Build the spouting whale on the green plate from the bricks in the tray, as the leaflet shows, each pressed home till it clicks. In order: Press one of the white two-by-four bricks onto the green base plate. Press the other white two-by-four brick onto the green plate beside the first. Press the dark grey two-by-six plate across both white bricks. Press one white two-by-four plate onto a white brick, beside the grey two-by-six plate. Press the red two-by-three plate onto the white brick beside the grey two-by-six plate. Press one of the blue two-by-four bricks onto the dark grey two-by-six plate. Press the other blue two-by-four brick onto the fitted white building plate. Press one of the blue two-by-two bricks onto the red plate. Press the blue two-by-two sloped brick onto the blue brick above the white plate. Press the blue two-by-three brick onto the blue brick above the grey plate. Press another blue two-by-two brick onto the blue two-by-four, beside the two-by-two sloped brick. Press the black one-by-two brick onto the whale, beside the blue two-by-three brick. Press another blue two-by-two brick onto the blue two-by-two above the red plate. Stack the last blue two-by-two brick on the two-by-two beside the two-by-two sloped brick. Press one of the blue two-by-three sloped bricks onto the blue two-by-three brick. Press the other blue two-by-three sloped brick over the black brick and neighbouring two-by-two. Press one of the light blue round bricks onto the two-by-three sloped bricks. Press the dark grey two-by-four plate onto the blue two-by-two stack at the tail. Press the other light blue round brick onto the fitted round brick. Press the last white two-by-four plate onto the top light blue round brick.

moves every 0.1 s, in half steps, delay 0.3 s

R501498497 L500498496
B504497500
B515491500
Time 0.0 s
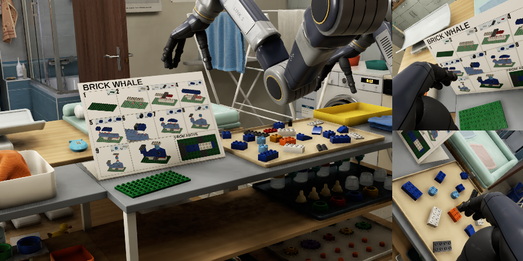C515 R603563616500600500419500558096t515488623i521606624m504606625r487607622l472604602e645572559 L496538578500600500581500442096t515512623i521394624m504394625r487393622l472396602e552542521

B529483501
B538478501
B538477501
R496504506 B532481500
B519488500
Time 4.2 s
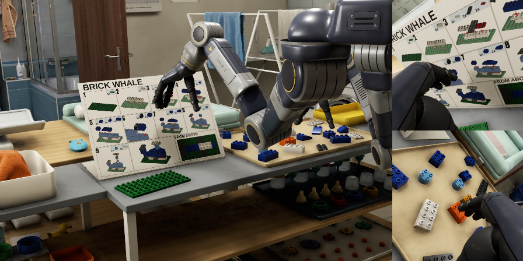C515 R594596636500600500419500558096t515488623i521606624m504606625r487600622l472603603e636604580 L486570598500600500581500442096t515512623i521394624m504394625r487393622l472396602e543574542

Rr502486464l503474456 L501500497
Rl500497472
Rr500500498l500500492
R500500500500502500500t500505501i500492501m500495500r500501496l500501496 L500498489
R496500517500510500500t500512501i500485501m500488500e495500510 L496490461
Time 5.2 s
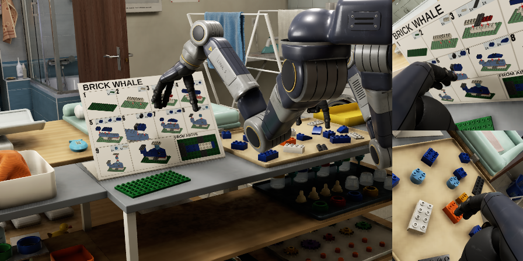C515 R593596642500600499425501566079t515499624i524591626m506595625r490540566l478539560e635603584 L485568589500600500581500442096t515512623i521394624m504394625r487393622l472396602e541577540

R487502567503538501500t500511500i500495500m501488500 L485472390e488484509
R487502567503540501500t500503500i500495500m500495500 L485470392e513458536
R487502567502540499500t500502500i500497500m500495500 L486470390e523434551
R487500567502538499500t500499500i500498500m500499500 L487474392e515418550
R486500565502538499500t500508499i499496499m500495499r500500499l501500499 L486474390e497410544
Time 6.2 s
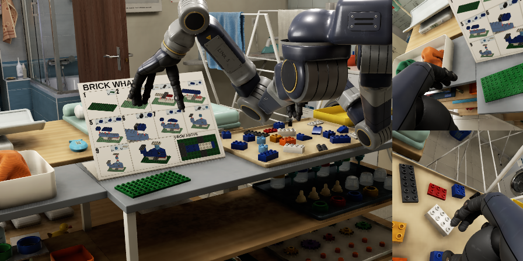C515 R585598678500600499487501599035t515522624i523572625m506572625r490540566l479539560e631593608 L477554531500600501581500442096t515512623i521394624m504394625r487393622l472396602e536549551

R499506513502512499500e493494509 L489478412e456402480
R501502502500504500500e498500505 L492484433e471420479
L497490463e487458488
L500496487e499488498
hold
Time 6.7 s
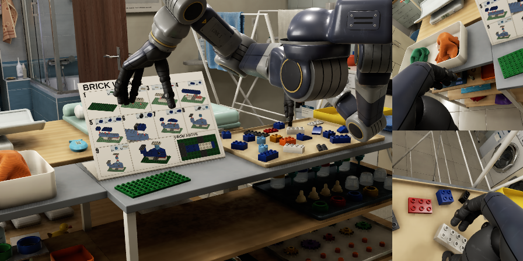C515 R583600687500600500508500600038t515520625i524573625m506573625r490540566l479539560e628591613 L473547504500600500581500442096t515512623i521394624m504394625r487393622l472396602e523523548

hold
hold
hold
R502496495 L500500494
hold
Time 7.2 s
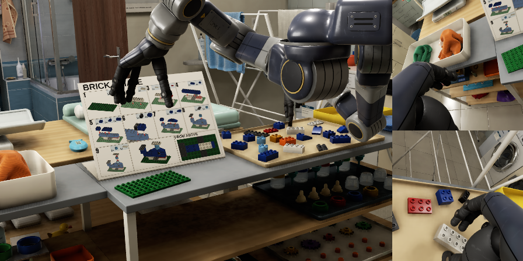C515 R583601687500600500508500600038t515520625i524573625m506573625r490540566l479539560e628591613 L473547503500600500581500442096t515512623i521394624m504394625r487393622l472396602e523521547

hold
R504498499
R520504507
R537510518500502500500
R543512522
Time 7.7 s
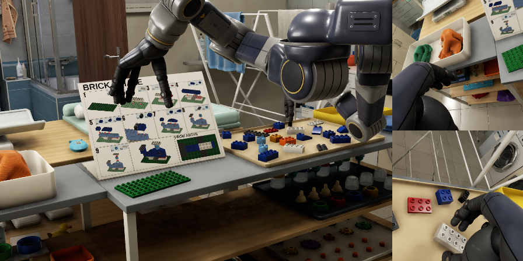C515 R584600687500600500508500600038t515520625i524573625m506573625r490540566l479539560e628591612 L473547502500600500581500442096t515512623i521394624m504394625r487393622l472396602e523521547

R540512521
R524506512
R507500502
hold
hold
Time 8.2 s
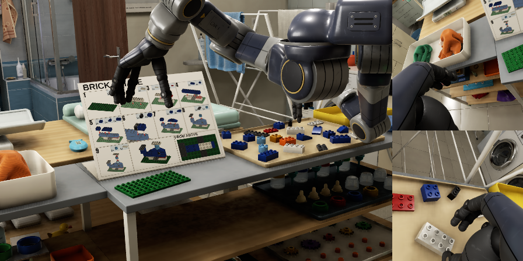C515 R593603692500600500509500600038t515520625i524573625m506573625r490540566l479539560e631591611 L473547503500600500581500442096t515512623i521394624m504394625r487393622l472396602e523521547

R486514497500502500500
R476530498
R482538498
R493536498
R499526498503502501500
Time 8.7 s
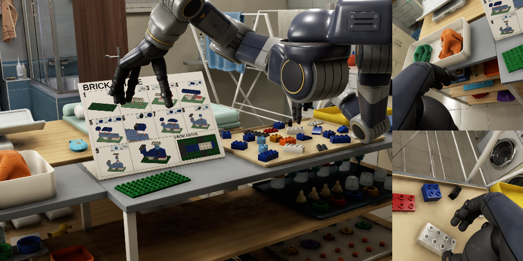C515 R590608692500600499510500600038t515520625i524573625m506573625r490540566l479539560e630592610 L473547502500600500581500442096t515512623i521394624m504394625r487393622l472396602e523521547

R501514497
hold
hold
hold
R501498497500498500500t500506500i500495500m500496500
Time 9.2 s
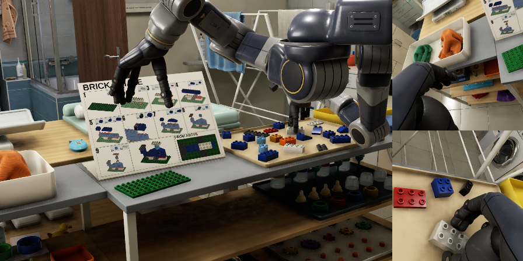C515 R589613692500600501511500599038t515520625i524573625m506573625r490540566l479539560e629594607 L473547502500600500581500442096t515512623i521394624m504394625r487393622l472396602e523521547

hold
R501494497t500506500m500496500
R501488497t500502500m500496500
R499464498500502500500t500500499i500501500m500496500e506484521
R497442493500500500500t501513497i499494499m500495499r500500499l500500499
R484440468500498500500t502527491i499488497m499490496r500500497l500500497
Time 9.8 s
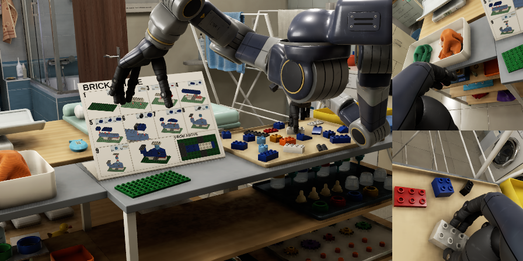C515 R589613692500600500510500600030t515525625i524569625m506570625r490540566l479539560e629594608 L473547503500600500581500442096t515512623i521394624m504394625r487393622l472396602e523521547

R466454438500494500500t504537486i498482495m499485494
R455472419500490500500t503534486m499485493r500500497
R449486410500486500500i498482494m499484493r500500497l501501497
R444496408499484498500t503532487r500500497e488516479
R443498410497484499500t503530489i498483495m500485494r500500497e487512483
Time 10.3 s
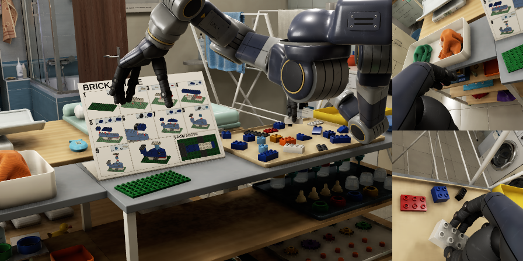C515 R583600681500600501506499600025t515528624i523568625m506568625r490540563l479539557e628593609 L473547503500600500581500442096t515512623i521394624m504394625r487393622l472396602e523521547

R442498413498486501500t503528490i498485496m500487495r500500497l500500498e481512484
R442498413500486500500t502526491i498486496m500488495l500500498e479512484
R439500412500484500500t502524492i499487497m500489496r500501497l500500498e478508491
R436500415498484501500t502522493i499488497l500501498
R435498418498486501500t502521493m500490496
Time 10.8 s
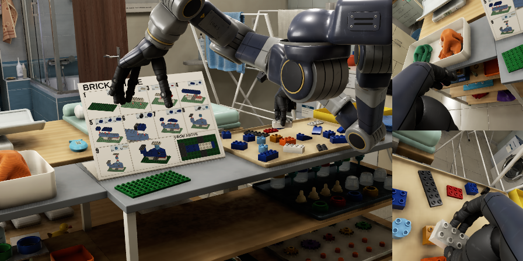C515 R567600657500600501492499600026t515528624i523568625m506568625r490540559l479540553e624598603 L473547502500600500581500442096t515512623i521394624m504394625r487393622l472396602e523521547

R435498418500486500500t502521494i499489497r499501499
R433498418500484500500l500501499
R432498421498484501500t502522493i499488497r499502499e458488514
R431500423498486501500e451484518
R429500424500486500500e445484514
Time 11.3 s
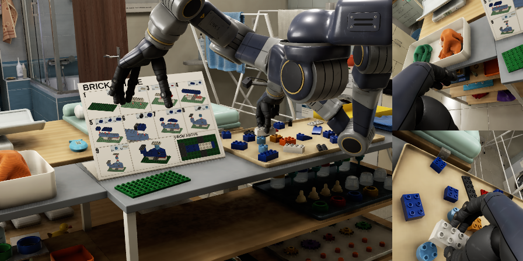C515 R551600637500600501479499598026t515527624i524568625m507568625r490541557l479541551e615598603 L473547502500600500581500442096t515512623i521394624m504394625r487393622l472396602e523521547

R427498425500484500500t502524492m499489496
R426498427500484500500
R424500428498486501500
R423500431498486501500
R423500431500484500500e432474496
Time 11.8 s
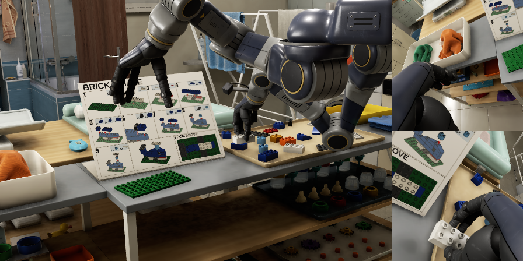C515 R529600615500600500464500593026t515527624i524568625m507568625r490543556l478542551e599594606 L473547502500600500581500442096t515512623i521394624m504394625r487393622l472396602e523521547

R422502433500484500500e433470493
R420502436501484502500e435470486
R419500437499486503500e437470479
R417502437499486503500e435468475
R417502439501484502500
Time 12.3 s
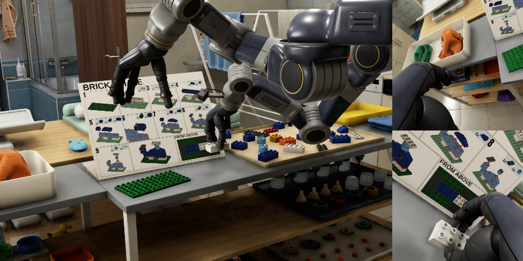C515 R506600597501600500451500587026t515527624i524568625m507568625r490543556l478542551e581587604 L473547502500600500581500442096t515512623i521394624m504394625r487393622l472396602e523521547

R419502445500484500500
R422504450498486501500
R435512458499488503500t503524492i498488496 L504498499
R452516469501492502500
R475510486501496502500
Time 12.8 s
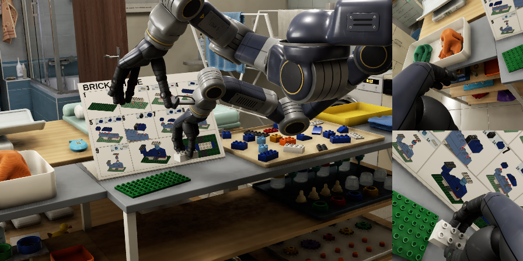C515 R483601581501600500440501580026t515527624i524568625m507568625r490543556l478542551e564577595 L473547502500600500581500442096t515512623i521394624m504394625r487393622l472396602e523521547

R494502496t504525492i498487497m499488496
Rt504526491i498486496m499488495
Rt504527491
hold
Rt503526491
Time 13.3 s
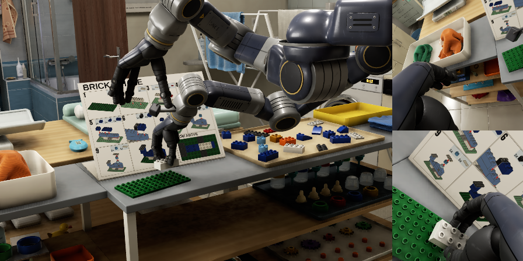C515 R476604577500600500437500578026t516527624i524568625m506568625r490543556l478542551e560575591 L473547502500600500581500442096t515512623i521394624m504394625r487393622l472396602e523521547

R503500503t502526491
R504500505
hold
hold
hold
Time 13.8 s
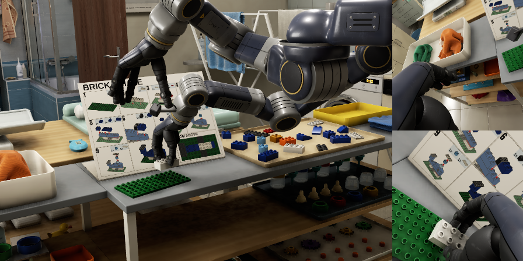C515 R477604577500600500437500578026t516527624i523568625m506568625r490543556l478542551e561575592 L473547502500600500581500442096t515512623i521394624m504394625r487393622l472396602e523521547

R501520497500496500500
R500538496500494500500
R501534497
R502520499
R502512499
R502508499
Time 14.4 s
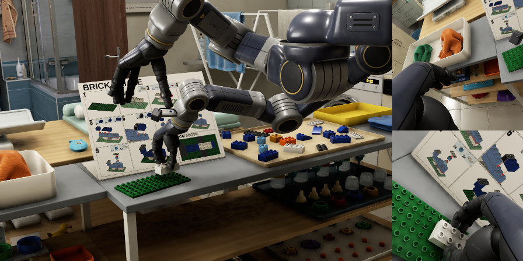C515 R476610577500600500435500576026t516527624i523568625m506568625r490543556l478542551e562578591 L473547502500600500581500442096t515512623i521394624m504394625r487393622l472396602e523521547

hold
hold
R502502499t503531489i498484495m500487495
R502508499t503533486i498483494m500485494e501498504
R502522499t503534486i498482494e503502503
